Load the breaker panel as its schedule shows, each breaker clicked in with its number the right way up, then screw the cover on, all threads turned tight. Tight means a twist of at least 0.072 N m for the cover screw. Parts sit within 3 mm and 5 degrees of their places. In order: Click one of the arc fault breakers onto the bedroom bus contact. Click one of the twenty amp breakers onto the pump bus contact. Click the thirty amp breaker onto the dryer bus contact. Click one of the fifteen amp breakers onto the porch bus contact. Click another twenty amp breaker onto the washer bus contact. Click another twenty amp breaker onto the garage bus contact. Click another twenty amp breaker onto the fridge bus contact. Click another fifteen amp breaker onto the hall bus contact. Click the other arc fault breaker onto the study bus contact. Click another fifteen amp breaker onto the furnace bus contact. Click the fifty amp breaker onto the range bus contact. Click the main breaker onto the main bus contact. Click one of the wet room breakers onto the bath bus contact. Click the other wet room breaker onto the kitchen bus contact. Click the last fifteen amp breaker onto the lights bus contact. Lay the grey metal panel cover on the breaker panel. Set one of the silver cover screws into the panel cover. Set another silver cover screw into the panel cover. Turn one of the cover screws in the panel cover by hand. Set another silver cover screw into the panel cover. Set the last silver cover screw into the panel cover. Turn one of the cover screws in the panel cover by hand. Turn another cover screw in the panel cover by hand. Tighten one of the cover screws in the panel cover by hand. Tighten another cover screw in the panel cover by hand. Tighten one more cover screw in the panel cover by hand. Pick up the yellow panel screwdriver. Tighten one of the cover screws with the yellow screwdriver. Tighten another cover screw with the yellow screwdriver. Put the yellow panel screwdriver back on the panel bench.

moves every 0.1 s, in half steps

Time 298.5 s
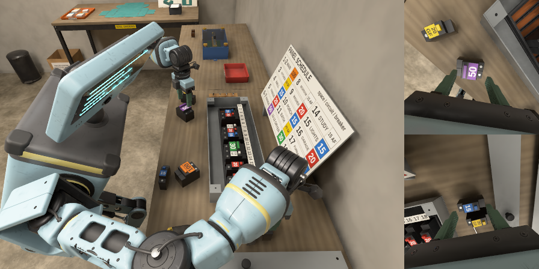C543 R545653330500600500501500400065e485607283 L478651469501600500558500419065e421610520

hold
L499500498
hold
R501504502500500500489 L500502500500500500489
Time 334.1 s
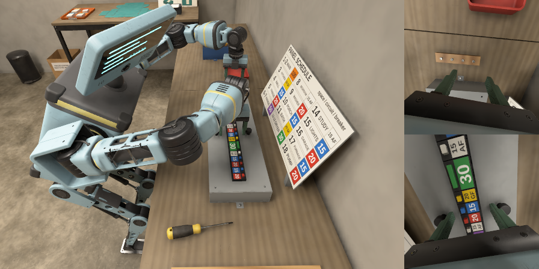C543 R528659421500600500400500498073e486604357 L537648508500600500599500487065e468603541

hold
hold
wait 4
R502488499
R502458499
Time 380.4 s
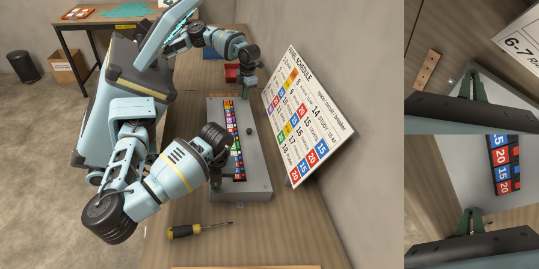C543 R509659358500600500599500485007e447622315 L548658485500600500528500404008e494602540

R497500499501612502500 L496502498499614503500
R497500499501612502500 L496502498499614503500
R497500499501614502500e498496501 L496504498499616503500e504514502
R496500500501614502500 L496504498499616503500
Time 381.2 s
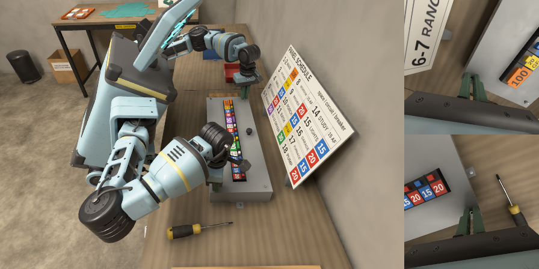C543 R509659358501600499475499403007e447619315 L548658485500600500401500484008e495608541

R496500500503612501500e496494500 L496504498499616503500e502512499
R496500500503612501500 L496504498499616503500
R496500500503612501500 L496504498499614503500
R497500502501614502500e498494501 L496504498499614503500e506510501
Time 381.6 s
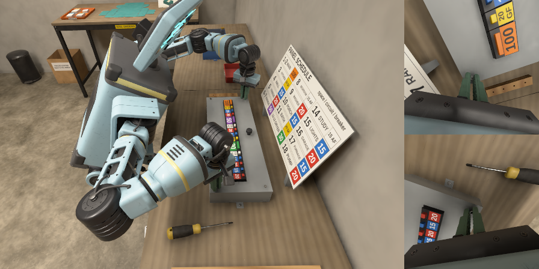C543 R509659358501600499412501453007e446617315 L548658485500600501423500563008e496611541

R497500502501614502500 L496504498499616503500
R497500502503612501500e498494501 L496504498499616503500
R497500502503612501500 L498504497499616503500
R497500502503606501500 L498504497499616503500e502508499
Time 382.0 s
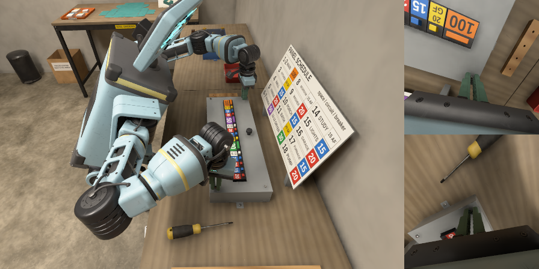C543 R509659358501600499406501534007e445616316 L548658485500600501497499600008e496612541

R497500502503568501500 L498504497499616503500
L498504497499608503500
R498500501501504502500 L498504497499568503500
hold
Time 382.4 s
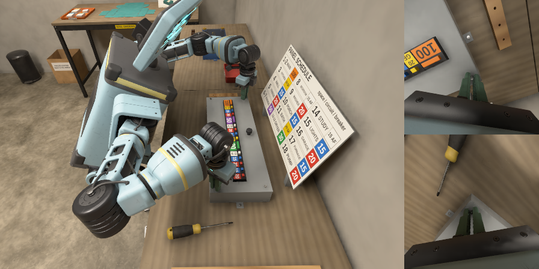C543 R509659358500600499420501561007e445615316 L548658485500600501563499578008e497614541

L498504497498504501500
hold
R498500501500498500510 L498504497498500501510
hold
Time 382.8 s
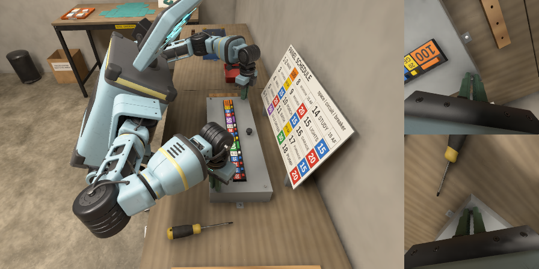C543 R509659358500600499420501561016e445615316 L548658485500600501564499576009e497614541

R498500501
hold
R500500500500492500500e502508499 L498504497500492500500e499494498
R500500500500450500500e502510499 L498504497500454500500e500490500
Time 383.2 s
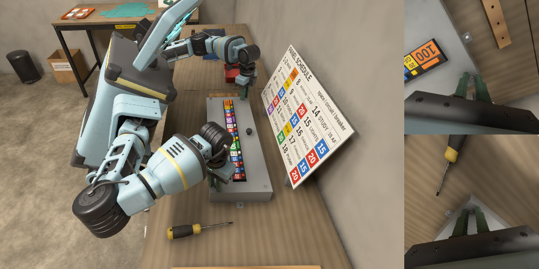C543 R508659358500600499419501558017e445615316 L547658485500600500563500578017e497614541

R502500499500406500500 L498504497500410500500
R502502499500384500500e504510500 L502504499500388500500
R502502499498380501500 L503504501502386499500
R500500500498380501500 L504504502502386499500e497488499
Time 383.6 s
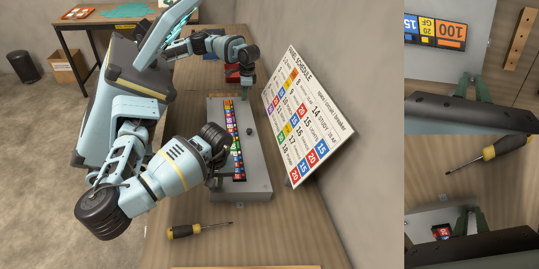C543 R508659358500600500401500485017e446617315 L547658484499600500496500600018e497613541

R500500500500380500500 L503504501502386499500
R501502502500380500500e501512497 L505504504503386498500
R503502501499380498500 L504504502503386498500
R503502501499380498500 L504504502501386497500e498492501
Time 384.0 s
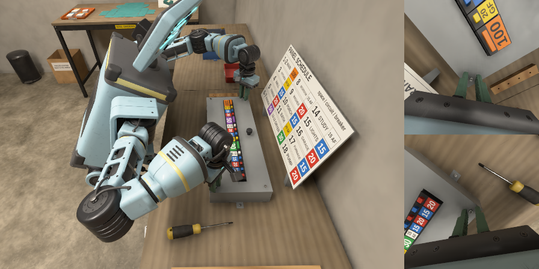C543 R508659358500600500449500414017e446619315 L547658484499600500423499564018e496611541

R502502499497380499500 L502504503501386497500
R502502499497378499500e504510500 L503504505502386499500e497486499
R502502499498378501500 L505504504502386499500
R503502501500380500500 L503504505502386499500
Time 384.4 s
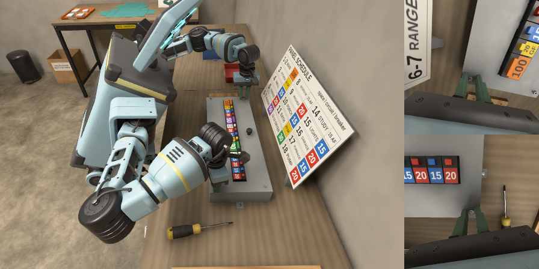C543 R508659358500600500535500406018e447621315 L547658484500600500401500487018e496608541

R500502500500380500500e502508499 L502504503502386499500e498488494
R500502500499380498500 L503504501502386499500
R502502499499378498500 L503504498501386497500
R502502499497378499500 L502504499499386498500e496486500
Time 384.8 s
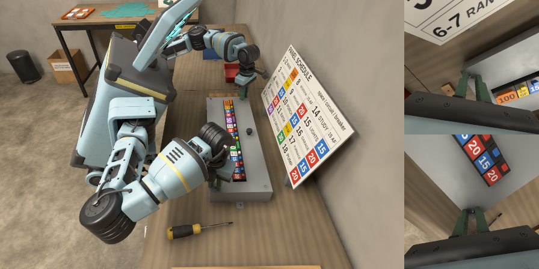C543 R508659358500600500595500468017e447622315 L547658485500600500444500417018e495606541

R502502499497380499500 L503504501500388500500
R502502499497380499500e504510500 L504504500502386499500
R502502499498380501500 L504504500502386499500
R503502501500380500500 L504504502502386499500e496482493
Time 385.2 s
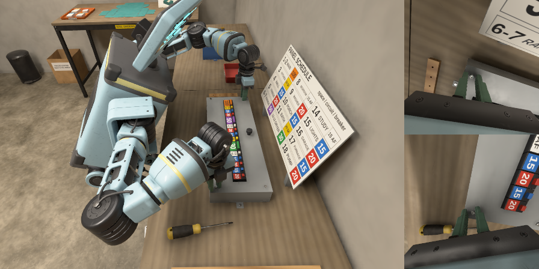C543 R508659358500600499590500543017e448623315 L547658484500600500513500401018e494603540

R503502501500378500500 L504504502502386499500
R503502498499378498500e503510501 L504502502501386497500
R503502498499388498500 L506502501501386497500
R503502501499430498500 L504502502502386499500e493480493
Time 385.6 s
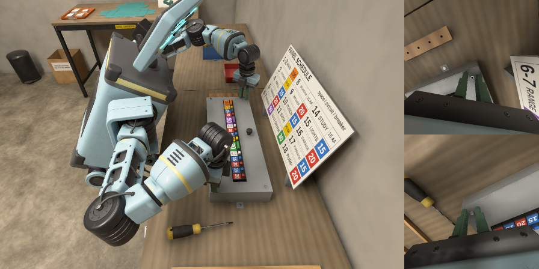C543 R508659358500600500524500597017e448625315 L547658484500600500582500443018e493600539

R500502500500472500500 L501502502502394499500
L502502503502432499500
hold
L501502502500496500500
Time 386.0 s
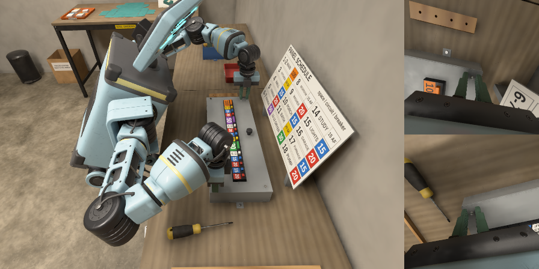C543 R508659358500600500502500600017e448625315 L547658484500600500600500500018e493597538

hold
hold
R503502501500502500482 L501502502500502500482
R504502500500510500500 L504502502500508500500
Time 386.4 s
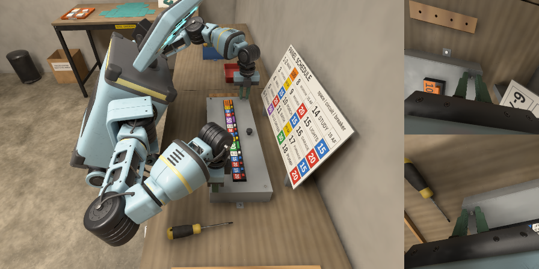C543 R508659358500600500503500600012e448625315 L547658485500600500600500500018e493597538

R503502501500550500500 L504502502500546500500e501504502
R503502501500594500500 L500502500501588502500
R502502499500616500500 L500502500501610502500
R502502499502622499500e497496499 L500502500501614502500e504520507
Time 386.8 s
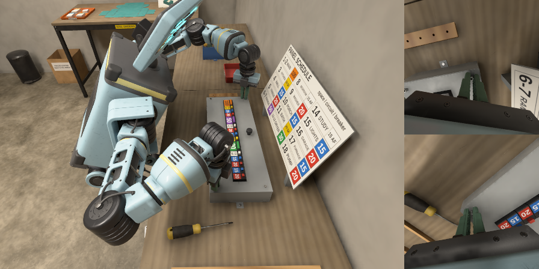C543 R508659358500600500555500583007e448623315 L548658485500600500586500450008e493600539

R503502498502624499500 L500502500501614502500
R502502499500622500500 L500502500501614502500e504512502
R501502497500622500500 L498502501501614502500
R501502497500624500500e494496499 L498502501501614502500
